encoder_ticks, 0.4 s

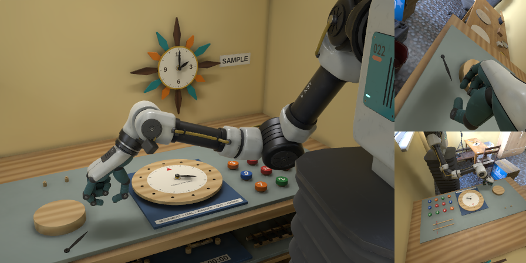R joints 10 27 99 34 -71 -9, 491 -353 71, 0 0 -100, 97 23 0, 9, tips 18 30 106, 18 64 108, 7 43 74, -10 40 66, -22 40 59. Torso joints 451. Base. Camera 406 520 590, -13 -92 -37, -99 14 0
2159,2358,3169,2432,1243,1945,9,18,30,106,18,64,108,7,43,74,-10,40,66,-22,40,59,451,0,0,2048

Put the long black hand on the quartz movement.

2293,2094,3005,1957,1247,2262,9,18,29,107,18,64,108,7,44,74,-10,40,65,-21,40,58,451,0,0,2048
